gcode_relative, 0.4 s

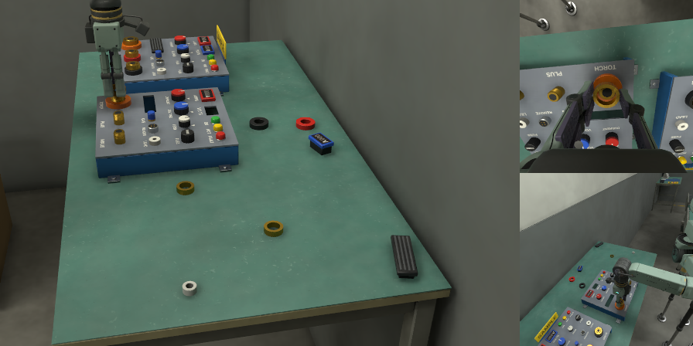R 595 275 100, 0 0 -100, 40 92 0, 40. Base. Camera 220 -1000 664, 43 74 -52, 87 -50 1

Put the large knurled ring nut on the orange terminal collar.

G91 G1 X0.9 Y0.7 Z-5.9 A0.0 B0.0 C0.0 S30.5
